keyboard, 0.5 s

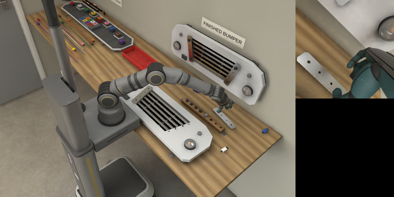R 415 1076 997, -1 100 1, 87 0 49, 31, tips 13 9 91, 13 69 91, 5 37 62. Base. Camera 1162, 0 70 71, 100 0 0

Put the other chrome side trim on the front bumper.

> d15 f72 w9 e1 x1
